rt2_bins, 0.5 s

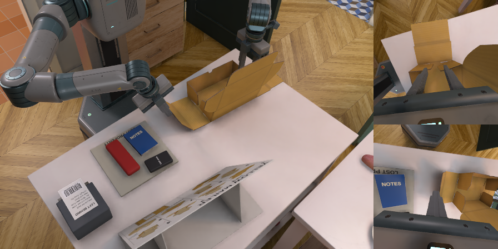R 608 -182 81, 6 37 -93, 15 91 38, 0. L 670 182 89, 1 0 -100, 99 -16 1, 53. Base. Camera 1186 -677 1021, -42 43 -80, 69 72 3

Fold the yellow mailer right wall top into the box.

0 134 162 139 137 127 128 215 128 128 128 128 128 128 146 128 128 128
